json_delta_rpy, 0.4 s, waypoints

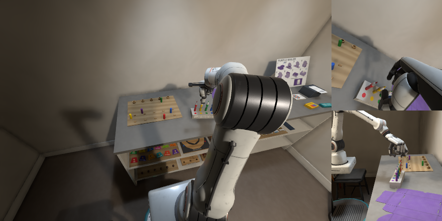R 626 -282 978, 0 -11 -99, 93 -36 4, 21, tips 24 37 154, 24 97 156, 9 62 106, -14 57 94, -30 56 85. Base. Camera 21 136 1519, 70 -17 -69, -24 -97 0

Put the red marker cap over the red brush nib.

{"arm": {"position": {"x": 16.3, "y": 142.1, "z": -39.7}, "rotation": {"roll": 0.8, "pitch": 1.1, "yaw": -10.7}, "thumb": {"thumb_x": 0.0, "thumb_y": 0.1, "thumb_z": 0.0}, "index": {"index_x": -0.4, "index_y": -0.3, "index_z": -0.8}, "middle": {"middle_x": -0.1, "middle_y": 0.0, "middle_z": -0.3}, "ring": {"ring_x": -0.3, "ring_y": -0.2, "ring_z": -0.8}, "little": {"little_x": -0.2, "little_y": 0.0, "little_z": 0.1}}, "base": {"forward": 0.0, "left": -0.1, "turn_left": 0.0}}
